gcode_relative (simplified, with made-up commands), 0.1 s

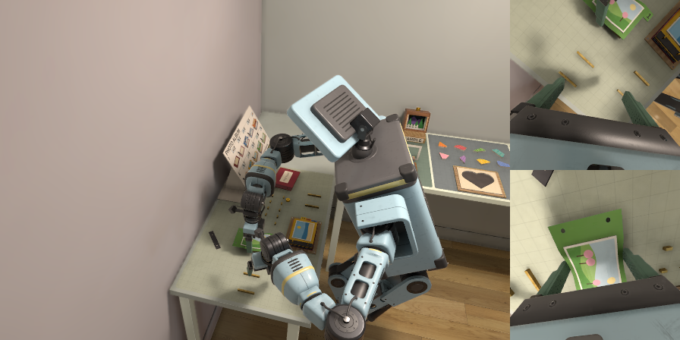R 480 60 30, 0 -1 -100, -10 -100 1, 96. L 407 259 114, 14 -32 -94, -92 -38 -1, 106. Base. Camera 333 1130 1222, 10 -78 -61, -99 -13 0

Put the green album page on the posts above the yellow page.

T1 G91 G1 X-0.4 Y0.2 Z4.0 A0.0 B0.0 C0.7 S95.9
